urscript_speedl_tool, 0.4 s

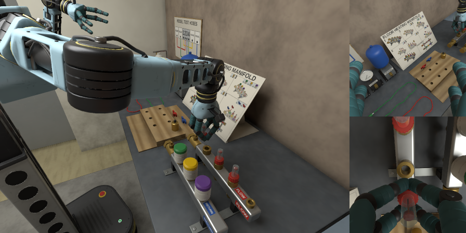R 84 379 478, -1 100 1, -93 -1 -37, 0, tips 19 -4 129, 19 6 130, -19 6 130, -19 -4 131. L -359 65 934, 89 44 -15, -28 24 -93, 112, tips 19 66 131, 19 -66 131, -19 -66 131, -19 66 131. Base. Camera 514, -2 54 84, 100 4 0

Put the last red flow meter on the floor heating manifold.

speedl(in_tool([0.026, -0.001, 0.032, 0.00, 0.01, -0.10]), a=5) # right
rq_move(255) # right
set_thumb([0.000, 0.000, 0.000]) # right
set_index([0.000, 0.000, 0.000]) # right
set_middle([0.000, 0.000, 0.000]) # right
set_ring([0.000, 0.000, 0.000]) # right
speedl(in_tool([0.000, 0.000, 0.000, 0.00, 0.00, 0.00]), a=5) # left
rq_move(0) # left
set_thumb([0.000, 0.000, 0.000]) # left
set_index([0.000, 0.000, 0.000]) # left
set_middle([0.000, 0.000, 0.000]) # left
set_ring([0.000, 0.000, 0.000]) # left
set_base([0.000, 0.000, 0.000])
